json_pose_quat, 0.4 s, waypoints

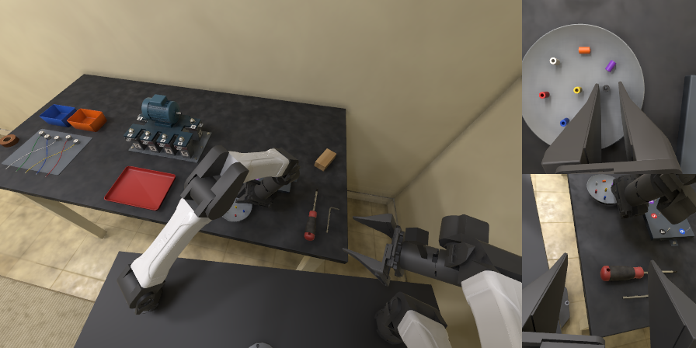R 215 -181 224, 38 75 -54, 92 -36 15, 75. L 388 125 18, -3 51 -86, 100 7 1, 18. Camera 26 7 696, 57 6 -82, 10 -99 0
{"right": {"position": [0.215, -0.181, 0.224], "rotation": [0.214, -0.704, -0.524, -0.428], "gripper": 0.075}, "left": {"position": [0.388, 0.125, 0.018], "rotation": [0.189, -0.656, -0.708, -0.182], "gripper": 0.018}}

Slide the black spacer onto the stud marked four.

{"left": {"position": [0.387, 0.125, 0.040], "rotation": [0.090, -0.583, -0.794, -0.150]}}
